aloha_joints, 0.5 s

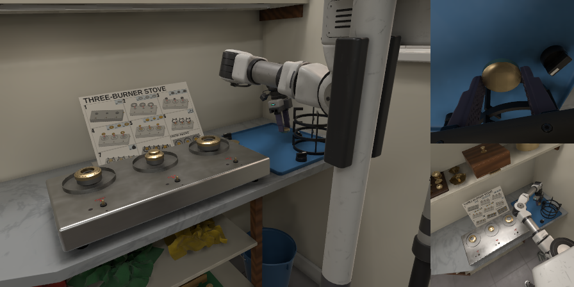R joints -12 96 103 77 69 80 -83, 747 -276 891, -19 -8 -98, 39 -92 0, 45. Torso joints 663. Base. Camera -147 518 1269, 83 -44 -35, -48 -87 -6
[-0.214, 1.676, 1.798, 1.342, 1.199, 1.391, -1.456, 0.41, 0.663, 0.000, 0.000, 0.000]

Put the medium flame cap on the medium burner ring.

[-0.465, 1.794, 1.719, 1.535, 1.132, 1.475, -1.384, 0.32, 0.663, 0.000, 0.000, 0.000]
